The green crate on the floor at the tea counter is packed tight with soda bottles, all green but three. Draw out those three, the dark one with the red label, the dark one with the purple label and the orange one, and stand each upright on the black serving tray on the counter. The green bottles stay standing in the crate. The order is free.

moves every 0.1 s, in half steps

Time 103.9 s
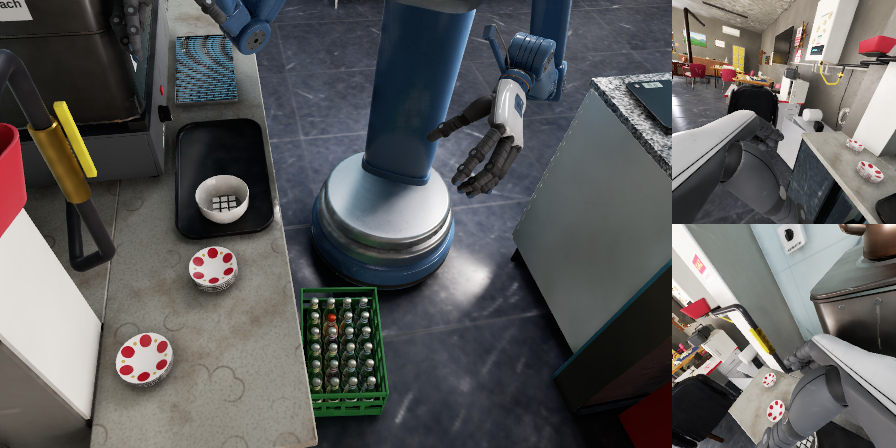C550 R434619461550551430416511448136t521485675i530648677m506649678r482650673l460647646e445681578 L566664432429566477482515597136t521515675i530352677m506351678r482350673l460353646e660695550

R503498502 L502498501
hold
Li501500500m501500500r500515502l500503502
Li503500500m502500500r501559491l502531509
Lm503500500r502583458l509576494
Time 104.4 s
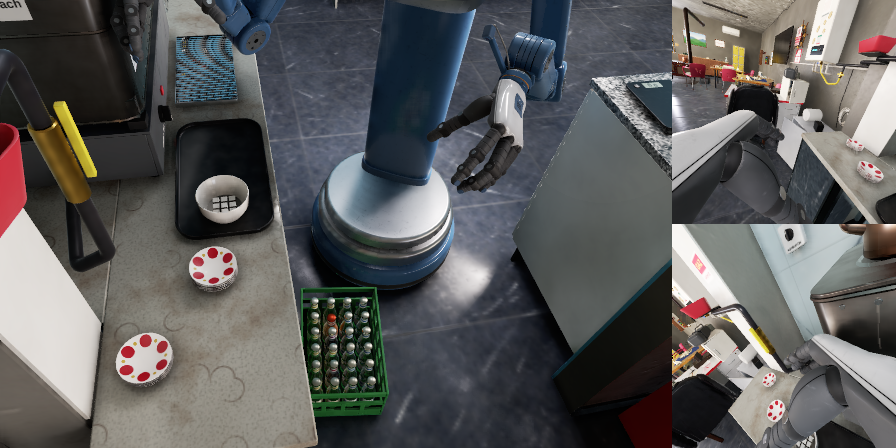C550 R434619461550551430416511448136t521485675i530648677m506649678r482650673l460647646e445681578 L566664432429566477482515597136t521515675i531352677m507351678r482378673l461364651e660695550

Li502499500r503567425l510584453
Lr501527440l505548435
Lr501505474l502511452
Lr501500497l500500484
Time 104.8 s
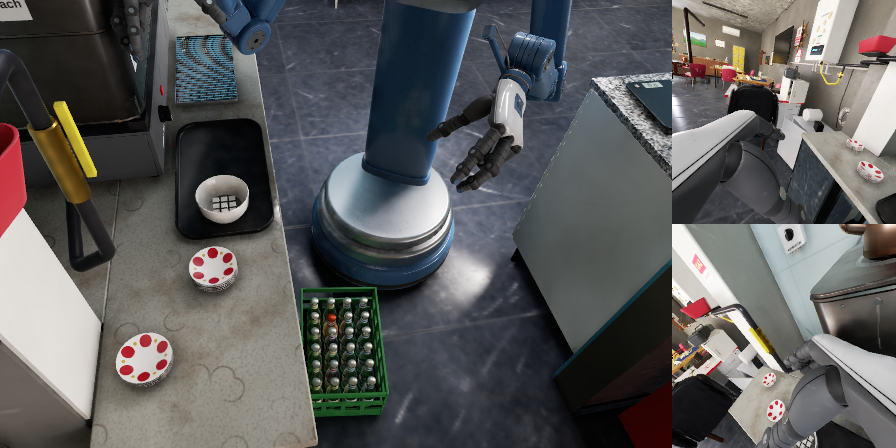C550 R434619461550551430416511448136t521485675i530648677m506649678r482650673l460647646e445681578 L566664432429566477482515597136t521516675i533352677m509351678r485443599l469445591e659695550

Li501501500r501500494l501499494
R503502502 L501500503t500496501i501504501m500504500
R508512502500500496500 L498504503501500498500t500493501i500506500m500507500
R516532504499498490500 L494510506504498498500t500491501i500505499m500510500r500500499l500500499
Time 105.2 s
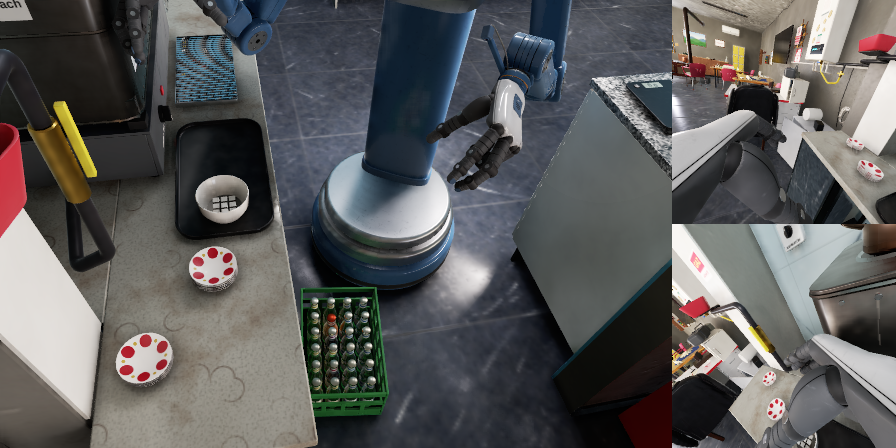C550 R434620461551550430416512448136t521485675i530648677m506649678r482650673l460647646e446682578 L566665433429567477482515597133t521511676i534359679m509355678r486443594l470444585e659695550

R525554505497496485500 L490518506505496496500t500491500i500506498m500510500
R535576511496494479500 L482526508507494492500t500490500i500507499m500510500
R543590517494494474500 L476534510510492490500t500490500i500509500m500510500
R549598528495496472500 L470542513513492489500t500490500i500510500m500511500e468506484
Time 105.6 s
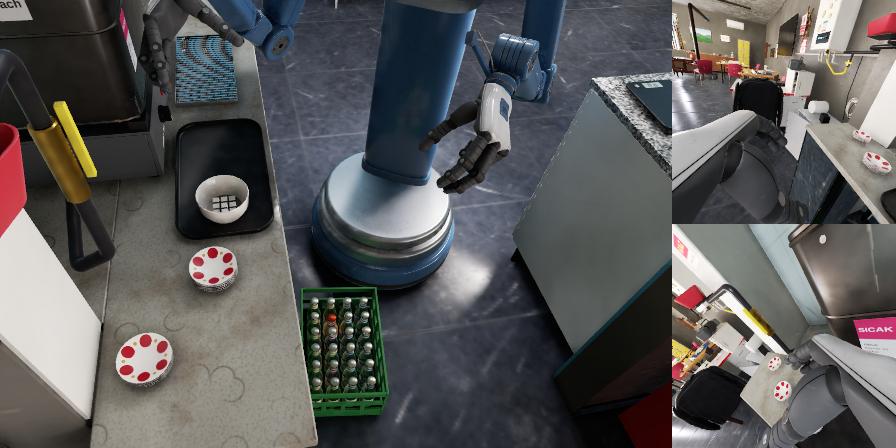C550 R441634463560541431420522444136t521485675i530648677m506649678r482650673l460647646e461690587 L562671434433571478479511597108t522498677i533369678m509369678r486443594l469444585e652697551

R552596539494496474500 L465550513514490487500t500489500i500510500m500511500e486502472
R556590548493496475500 L464554514514490487500t500489500i500510500m500510500e478504474
R557584553494496478500 L462556515516490488500t500489500i500510500m500510500e477504468
R558580560495494481500 L462556515515488486500t500489500i500510500m500510500e479502465
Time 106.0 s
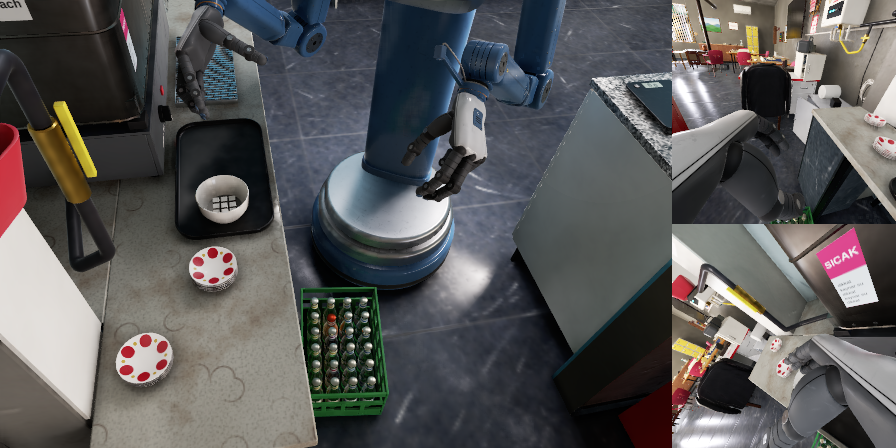C550 R454655473569525431428534440136t521484675i530648677m506649678r482650673l460647646e485698604 L554684437442579481471502596077t522483677i533385678m509384678r486443594l469444585e648698547

R557574567494494483500 L462556515515488486500t500490500i500510500m500511500e487496454
R556570571493496484500 L462554515514488487500t500491500i500511500m500511500e483498458
R558566576493496484500 L463556516512488486500t500491500i500511500m500511500e485498453
R557560578494496485500 L463556516511488485500t500491500i500505500m500505500e477500459
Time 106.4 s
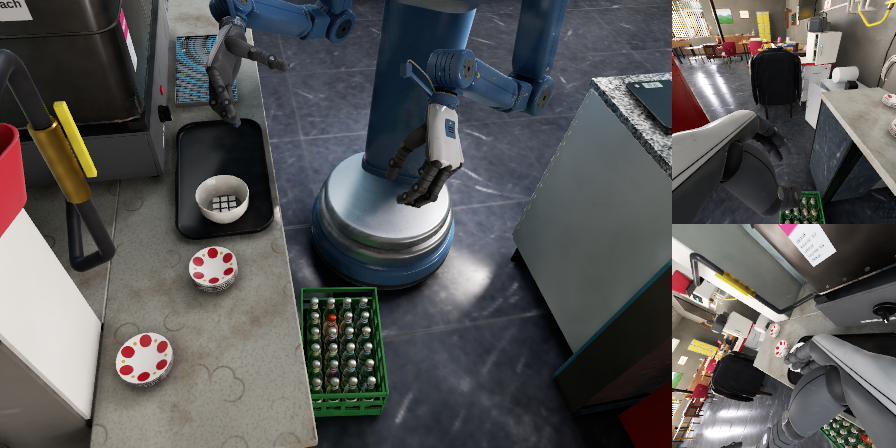C550 R464667486572514432433538437136t521484675i530648677m506649678r482650673l460647646e508696623 L547695440450585483463497593054t522472677i533397678m509397678r486443594l469444585e645697539

R552554578495496488500e572466596 L466554515510488487500t500498500i500504500m500505500e478498458
R551548577494496490500e549454608 L465552517508488486500t500497500i500503500e475496463
R550546581493496492500e537444617 L467552518504486484500t500499500i500501500m500501500e475496458
R553544585493496492500e531434619 L464554519502486485500t499500500m500501500e472496461
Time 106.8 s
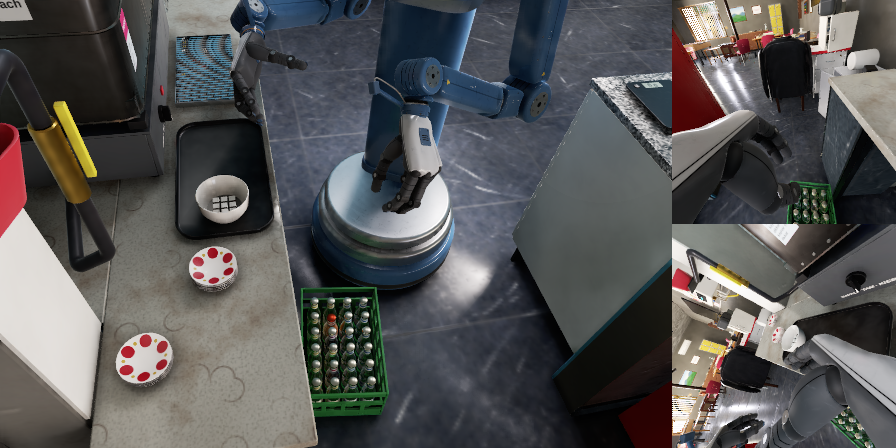C550 R476678504574505433437540433136t521484675i530648677m506649678r482650673l460647646e521687645 L539708443463591482452497588045t522467677i533401678m509401678r486443594l469444585e641697532

R552542587495496493500e516424622 L466556520502486485500t500498500i500501500e461500480
R552538587495496493500e497410627 L464554519501488487500t500491498i500504499m500504498r500500499l501500499e450502499
R553538590495496493500e484402626 L463554520500488488500t500498500i500501500m501500500r500499500l501500500e448504510
R552536594495498493500e481396615 L464554519499490490500t500496500i500502500m500502500r500500499l500500499
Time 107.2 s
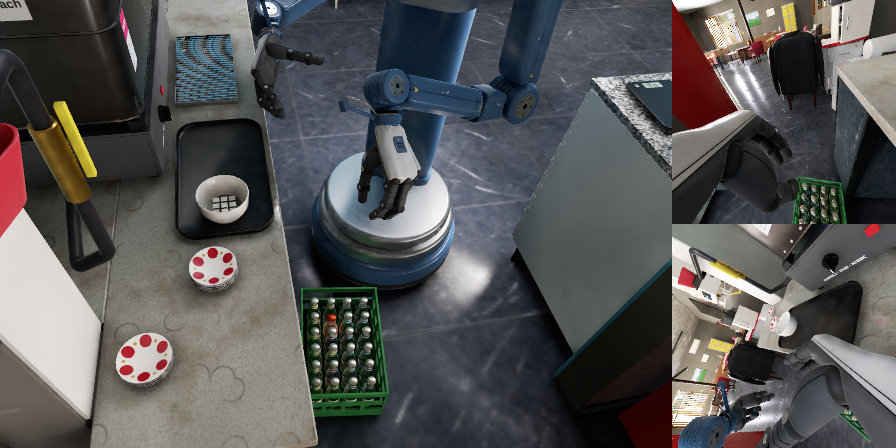C550 R486686522575499434440541431136t521484675i530648677m506649678r482650673l460647646e523668671 L532720446473594479444502583039t521463676i533403678m509403677r486443593l470444584e632697530

R554534595495498493500e485398600 L470550517499494493500t500503501i500498501m500498501r500500501l500500501
R552532591495498493500e512416569 L475542516500496496500i500499500
R546526581496498495500e541442537 L481532512
R539520566496498495500 L485524510500498500500t500501500
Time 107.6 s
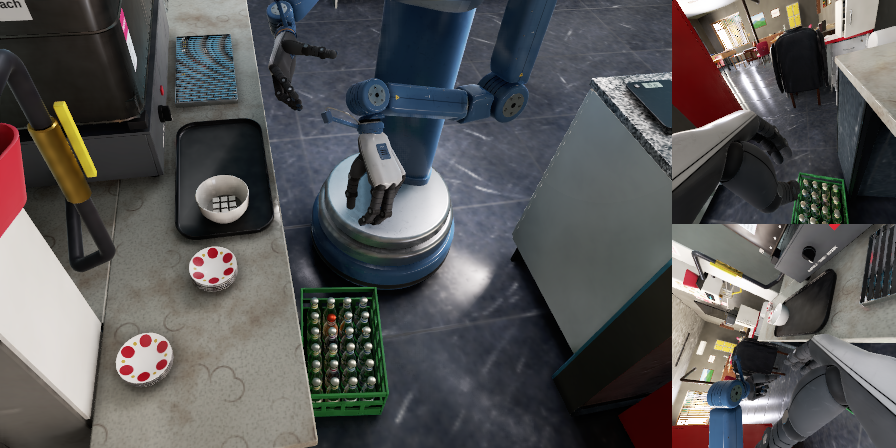C550 R495692540575494434442541430136t521484675i530648677m506649678r482650673l460647646e526651687 L527729449476595478441504581041t521465677i533402678m509402678r486443594l470444585e625698533

R528512544 L492516507
R517508526498496499500 L494508503
R507502511
hold
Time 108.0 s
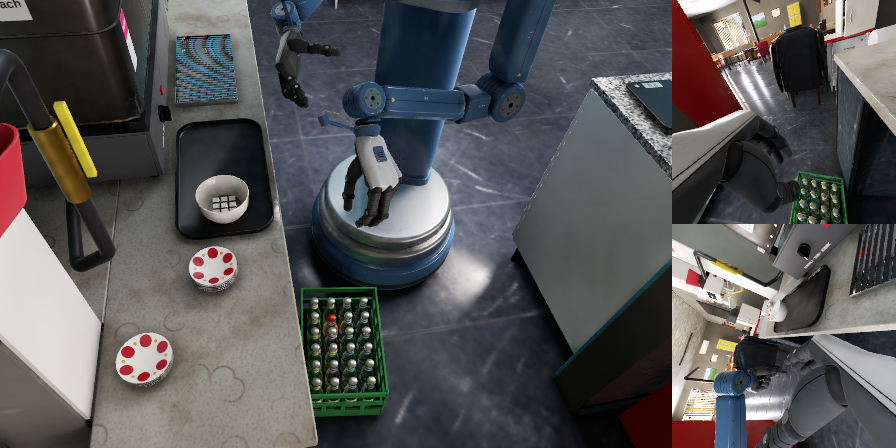C550 R498694545576492435443540429136t521484675i530648677m506649678r482650673l460647646e532647688 L525730449477595478441504581041t521465677i533402678m509402678r486443594l470444585e624698533

hold
L503498502
hold
R503498502
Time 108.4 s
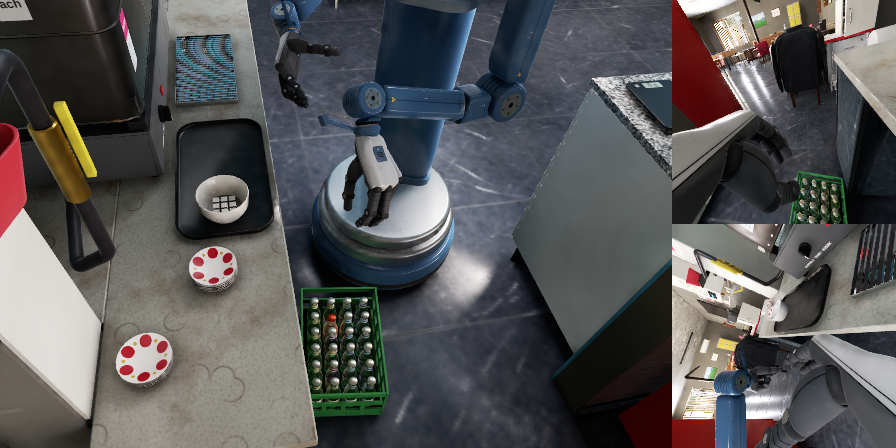C550 R498694545576492435443540428136t521484675i530649677m506649678r482650673l460647646e532647688 L526730450476595478441504581041t521465677i533402678m509402678r486443594l470444585e624698533

R505496503 L503496502
L505496503
hold
hold
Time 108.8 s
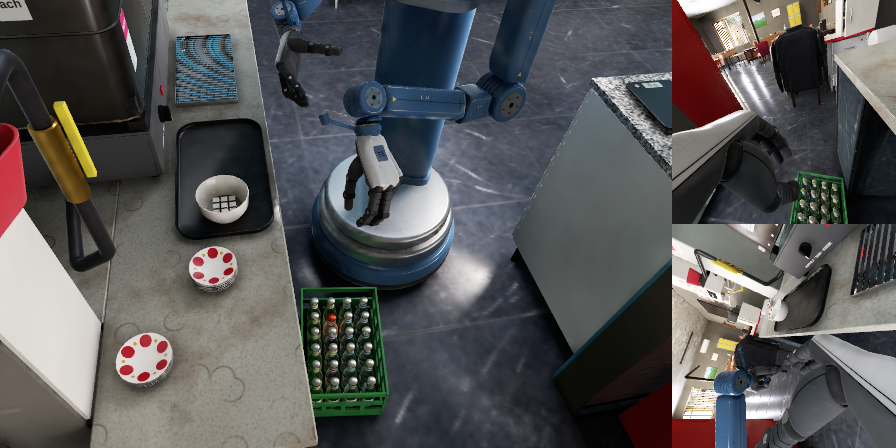C550 R499693545576492435443540428136t521484675i530648677m506649678r482650673l460647646e532647688 L526730450476595478441504581041t521465677i533402678m509402678r486443594l470444585e624698534

hold
hold
R503504502 L502504501
R503516502e500516500 L502514501e498516499
